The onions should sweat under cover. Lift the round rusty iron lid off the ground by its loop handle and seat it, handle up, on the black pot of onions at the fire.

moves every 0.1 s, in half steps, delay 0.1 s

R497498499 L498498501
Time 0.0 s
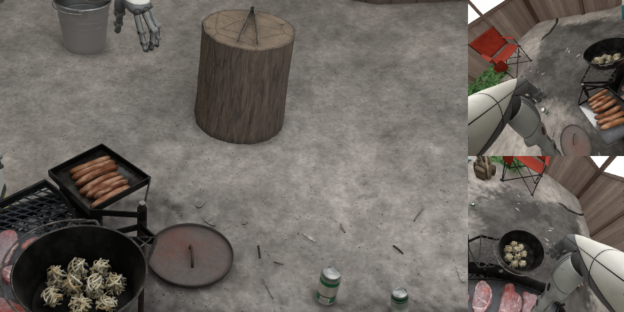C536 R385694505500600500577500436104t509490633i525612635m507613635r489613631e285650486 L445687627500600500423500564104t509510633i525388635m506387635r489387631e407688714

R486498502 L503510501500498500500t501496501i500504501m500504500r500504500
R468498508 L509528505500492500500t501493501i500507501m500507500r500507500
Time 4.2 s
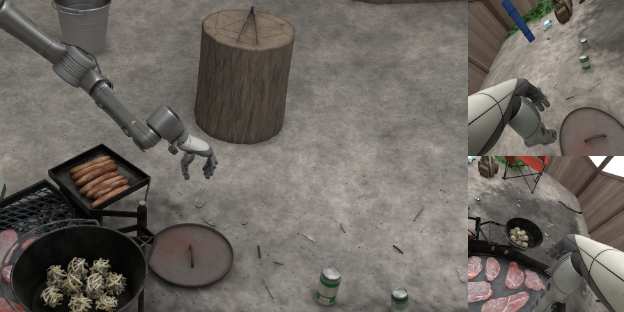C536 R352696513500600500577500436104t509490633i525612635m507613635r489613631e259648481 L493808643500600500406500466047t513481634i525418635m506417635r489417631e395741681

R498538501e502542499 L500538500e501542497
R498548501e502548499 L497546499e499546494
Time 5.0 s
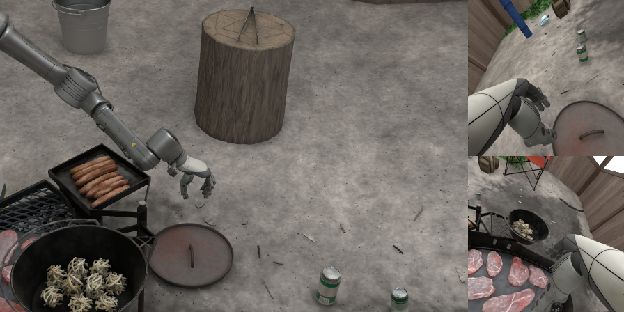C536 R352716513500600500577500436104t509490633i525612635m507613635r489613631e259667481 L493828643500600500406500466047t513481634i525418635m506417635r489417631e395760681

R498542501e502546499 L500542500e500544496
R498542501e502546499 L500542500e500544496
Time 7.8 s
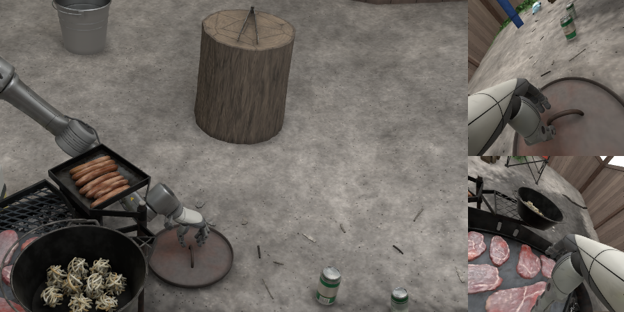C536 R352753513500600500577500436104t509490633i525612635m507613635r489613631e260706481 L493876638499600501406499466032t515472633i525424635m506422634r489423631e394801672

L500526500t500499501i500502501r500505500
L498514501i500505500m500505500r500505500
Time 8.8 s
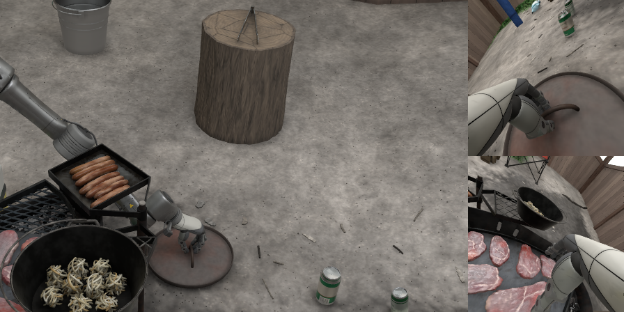C536 R352753513500600500577500436104t509490633i525612635m507613635r489613631e259706481 L493882637500600500406500466012t516463634i525435635m506434635r489435631e394802667

Lt501495500i500505500m500505500r500505500
Li500505500m501500500r500505500
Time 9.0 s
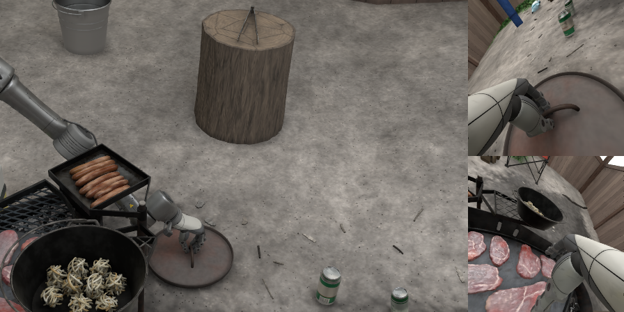C536 R352753513500600500577500436104t509490633i525612635m507613635r489613631e259706481 L493882637500600500406500466007t517461634i525439635m506437636r489439631e394802667

Lt501496500i500505500m500499499r500505500
Lt501496500i500505500
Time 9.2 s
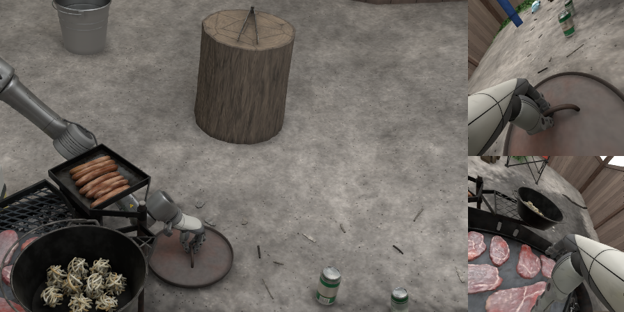C536 R352753513500600500577500436104t509490633i525612635m507613635r489613631e259706481 L493882637500600500406500466003t517458634i525442636m507436636r489442632e394802667

Lt501492497i499505498m500505499
Lt502480492i498511495m500509498
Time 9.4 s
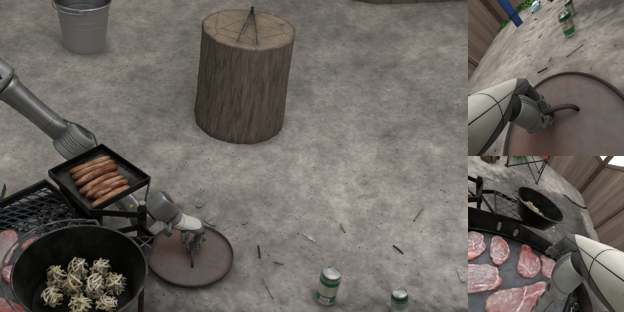C536 R352753513500600500577500436104t509490633i525612635m507613635r489613631e259706481 L493882637500600500406500466000t517456635i525444636m506436635r489444632e394802667

Lt502478490i497512494m500510497r500503500
Lt502478490m499509496
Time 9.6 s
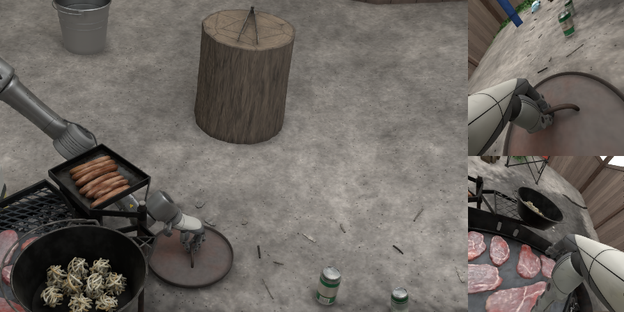C536 R352753513500600500577500436104t509490633i525612635m507613635r489613631e259706481 L493882637500600500406500466000t518454633i525445635m507438636r489444631e394802667

Lt503475488i497514493m499510495
Lt503472486i497516492m499511495
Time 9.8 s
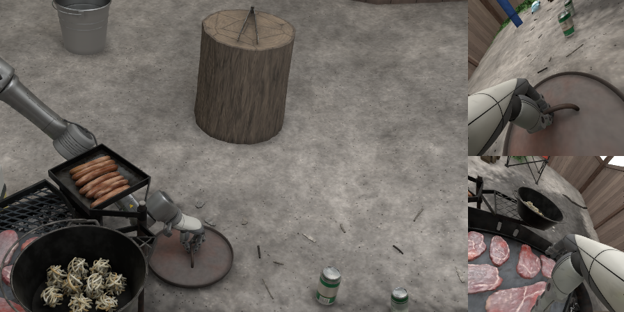C536 R352753513500600500577500436104t509490633i525612635m507613635r489613631e259706481 L493882637500600500406500467000t518453633i524445635m507439636r489447632e394802667

R498494501 L501492502t504467482i495519490m499513494
R497486499e500490500 L501482502t504466481r500499500e504484498
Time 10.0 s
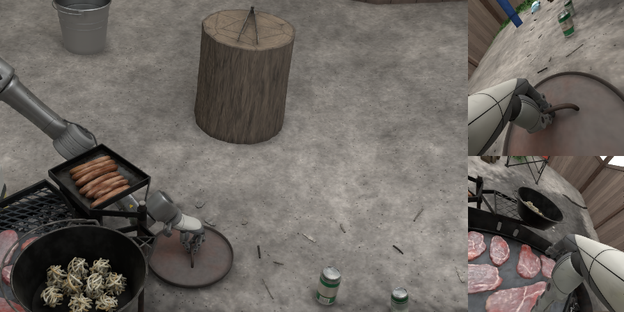C536 R352753513500600500577500436104t509490633i525612635m507613635r489613631e259706481 L493882637500600500406500467000t518453633i528447634m507439635r489447632e394802667

R497472499e500474500 L501468502t504466481e503468496
R498458501e502462499 L503448501t504466480i495519490r500501500e503458496
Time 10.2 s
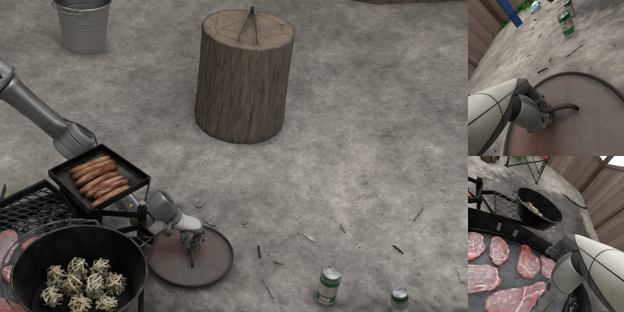C536 R352751513499600500577500436104t509490633i525612635m507613635r489613631e259705481 L492881637500600500406500467000t518453633i525446634m507438636r489446632e394801668

R498448501e503458501 L503432501t504465480m498515492e504454505
R496444500e503456501 L507418497t504465480i495521489e506452508
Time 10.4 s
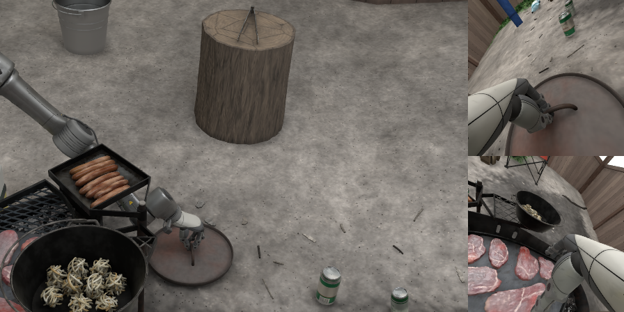C536 R352746513499600500577501436104t509490633i525612635m507613635r489613631e259701481 L492879638499600500406499466000t518452633i524444635m507437637r489447632e394798668

R494450501e502458499 L507420497t504466480m499515492e504452505
R496458500e504462498 L504418498t504466480e505454511
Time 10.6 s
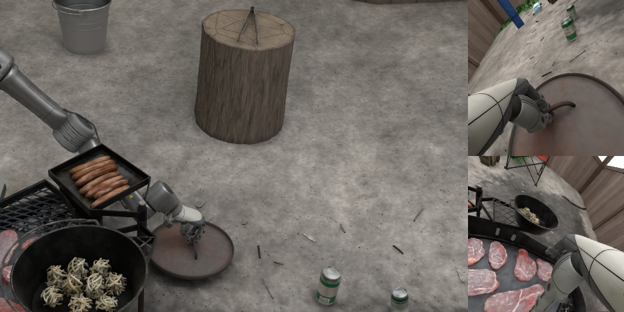C536 R352740513499600500577500436104t509490633i525612635m507613635r489613631e259696481 L492872638499600500406500466000t518452633i525443635m505438637r489450631e394793669

R497460499e504464498 L501424497t504466480e504454509
R496458500e504462498 L504428498t504465480e504454503
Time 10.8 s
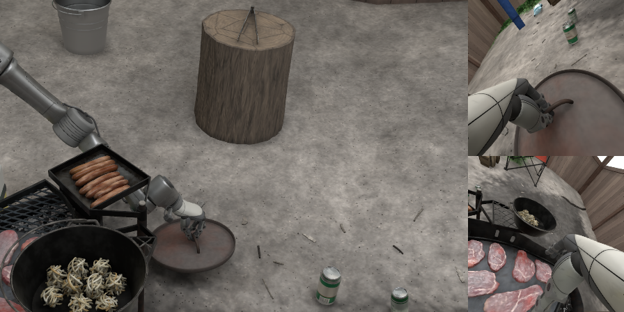C536 R352736513499600500577501436104t509490633i525612635m507613635r489613631e259691481 L492866638499600500406499466000t518453633i526443635m506438637r489449631e394788670

R496458502e504462500 L502436499t504465480e504454498
R496458502e504462500 L502438499t504465480e504454498
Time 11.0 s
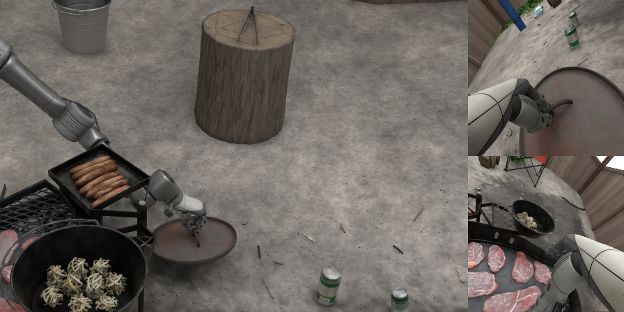C536 R352730513499600500577500436104t509490633i525612635m507613635r489613631e259684481 L492859638499600500406499466000t518452633i526444635m506437637r489448631e394781670

R496456500e504460500 L502436499t504465480e503454501
R497456499e504460500 L502436499t504465480i494522489e503456501
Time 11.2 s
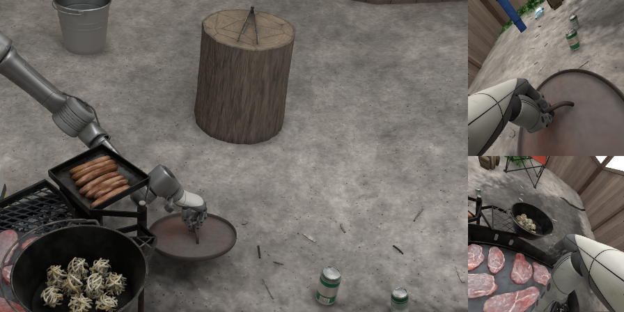C536 R352727513499600500577500436104t509490633i525612635m507613635r489613631e259682481 L492856638499600500406499466000t518452633i526444635m506437637r489448631e394779670

R497462499e504464498 L502442499t504465480e503458496
R496476500e504474498 L500458500t504465480e502462490
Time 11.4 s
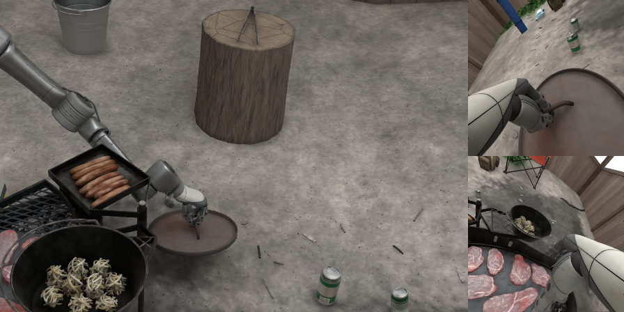C536 R352722513499600500577500436104t509490633i525612635m507613635r489613631e259677481 L493851638500600500406500466000t518452633i526444635m506437637r489448631e394774670

Lt504465480
Lt504465480
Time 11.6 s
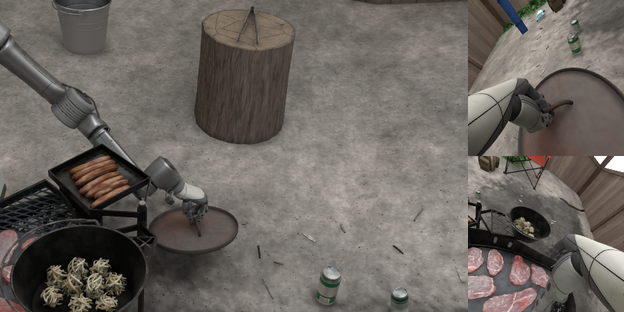C536 R352720513500600500577500436104t509490633i525612635m507613635r489613631e259674481 L493850638499600500406500466000t518452633i526443635m506437637r489448631e394770669

Lt504465480
Lt504465480
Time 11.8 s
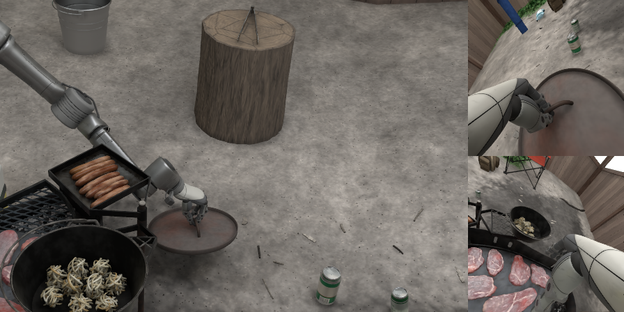C536 R352721513499600500577501436104t509490633i525612635m507613635r489613631e259674481 L493850637499600500406499466000t518452633i526444635m506437637r489448631e394770668

Lt504465480
L500472500t504465480
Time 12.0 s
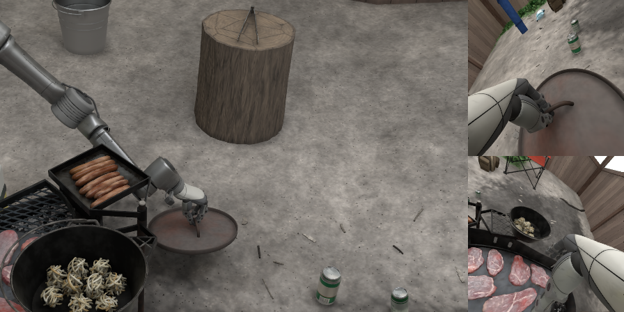C536 R352721513499600500577500436104t509490633i525612635m507613635r489613631e259674481 L493850638499600500406500466000t518452633i526444635m506437637r489448631e394770668

L500460500501502497500t504465480
L500442500501506497500t504465480
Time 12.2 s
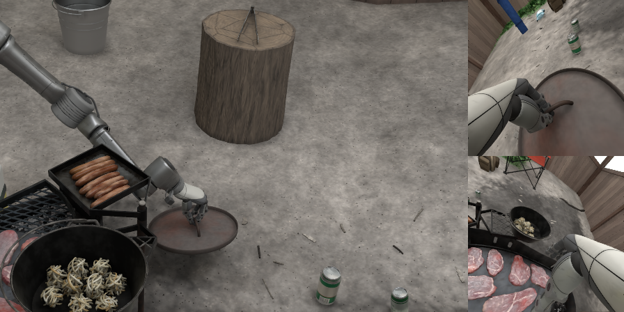C536 R352721513499600500577501436104t509490633i525612635m507613635r489613631e259674481 L493849638499600500406500466000t518452633i526444635m506437637r489448631e394770669

L501426502499508498500t504465480
L501414502499510498500t504465480
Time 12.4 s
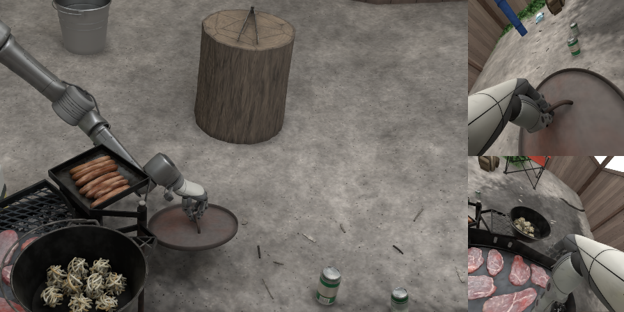C536 R352721513499600500577501436104t509490633i525612635m507613635r489613631e259674481 L493845638500600501405500469000t518452633i526443635m506437637r489448631e394770672

L501402502499512498500t504465480
L501388502499512498500t504465480
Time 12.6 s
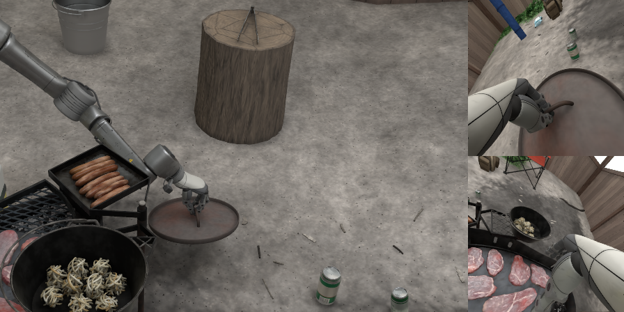C536 R352721513499600500577501436104t509490633i525612635m507613635r489613631e259674481 L492837638500600500404500473000t518452633i526444635m506437637r489448631e394769677

L502376504499514498500t504465480e516470548
L501368502499516498500t504465480e519464546
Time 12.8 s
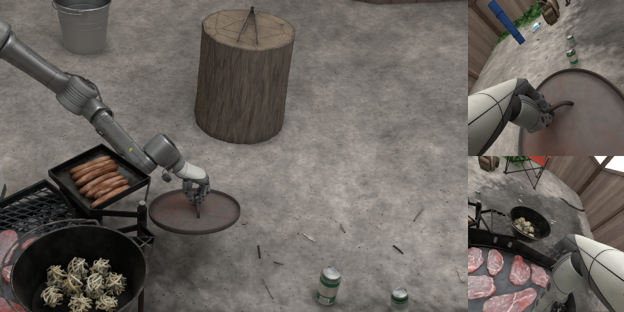C536 R352721513499600500577501436104t509490633i525612635m507613635r489613631e259674481 L493827638501600500403501477000t518452633i526444635m506437637r489448631e395767683

L501368502499516498500t504465480e521458545
L501368502499516498500t504465480e524454542
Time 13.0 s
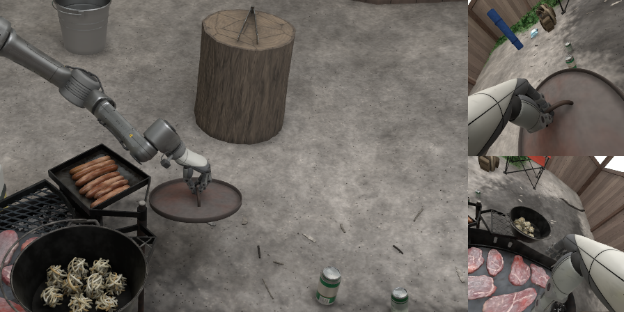C536 R352721513499600500577501436104t509490633i525612635m507613635r489613631e259674481 L493815639501600500401501483000t518452633i526444635m506437637r489448631e396764688

L500366504499516498500t504465480e524450537
L500366504499516498500t504465480e524448533
